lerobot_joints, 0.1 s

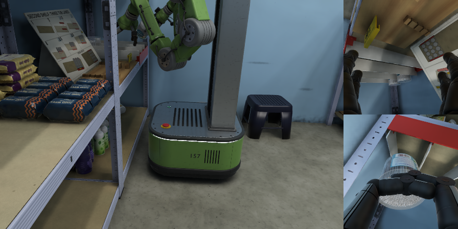R joints 78 -19 35 139 159 152 -28, 294 -457 635, 69 -29 -66, 1 92 -40, 0, tips 18 27 96, 18 -4 118, -18 49 147, -18 -50 147. L joints -41 -25 59 110 133 133 27, 392 -85 611, 46 -43 -78, 79 59 14, 126, tips 18 74 147, 18 -74 147, -18 -74 147, -18 74 147. Torso joints 265. Base. Camera 68 1320 817, 4 -92 -39, -100 -5 3
{"right_j1.pos": 78.1, "right_j2.pos": -19.0, "right_j3.pos": 35.2, "right_j4.pos": 138.7, "right_j5.pos": 159.3, "right_j6.pos": 151.9, "right_j7.pos": -28.1, "right_grip.pos": 0, "right_thumb_x.pos": 18.4, "right_thumb_y.pos": 26.6, "right_thumb_z.pos": 95.5, "right_index_x.pos": 18.4, "right_index_y.pos": -4.2, "right_index_z.pos": 118.0, "right_middle_x.pos": -18.4, "right_middle_y.pos": 48.9, "right_middle_z.pos": 147.2, "right_ring_x.pos": -18.4, "right_ring_y.pos": -49.6, "right_ring_z.pos": 147.3, "left_j1.pos": -41.2, "left_j2.pos": -24.8, "left_j3.pos": 59.2, "left_j4.pos": 109.8, "left_j5.pos": 132.6, "left_j6.pos": 133.0, "left_j7.pos": 27.2, "left_grip.pos": 100, "left_thumb_x.pos": 18.4, "left_thumb_y.pos": 74.0, "left_thumb_z.pos": 146.5, "left_index_x.pos": 18.4, "left_index_y.pos": -74.1, "left_index_z.pos": 146.7, "left_middle_x.pos": -18.4, "left_middle_y.pos": -74.0, "left_middle_z.pos": 146.9, "left_ring_x.pos": -18.4, "left_ring_y.pos": 73.5, "left_ring_z.pos": 147.1, "t1.pos": 264.9, "forward.pos": 0.0, "left.pos": 0.0, "turn_left.pos": 0.0}

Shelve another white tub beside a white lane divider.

{"right_j1.pos": 55.4, "right_j2.pos": -22.6, "right_j3.pos": 49.4, "right_j4.pos": 128.4, "right_j5.pos": 136.6, "right_j6.pos": 156.0, "right_j7.pos": -40.7, "right_grip.pos": 0, "right_thumb_x.pos": 18.4, "right_thumb_y.pos": 28.0, "right_thumb_z.pos": 99.4, "right_index_x.pos": 18.4, "right_index_y.pos": -11.8, "right_index_z.pos": 110.2, "right_middle_x.pos": -18.4, "right_middle_y.pos": 32.3, "right_middle_z.pos": 146.8, "right_ring_x.pos": -18.4, "right_ring_y.pos": -32.9, "right_ring_z.pos": 147.0, "left_j1.pos": -41.2, "left_j2.pos": -24.8, "left_j3.pos": 59.1, "left_j4.pos": 109.9, "left_j5.pos": 132.7, "left_j6.pos": 132.9, "left_j7.pos": 27.3, "left_grip.pos": 100, "left_thumb_x.pos": 18.4, "left_thumb_y.pos": 74.0, "left_thumb_z.pos": 146.5, "left_index_x.pos": 18.4, "left_index_y.pos": -73.8, "left_index_z.pos": 146.8, "left_middle_x.pos": -18.4, "left_middle_y.pos": -73.4, "left_middle_z.pos": 146.9, "left_ring_x.pos": -18.4, "left_ring_y.pos": 74.4, "left_ring_z.pos": 147.2, "t1.pos": 265.3, "forward.pos": 0.0, "left.pos": 0.0, "turn_left.pos": 0.0}
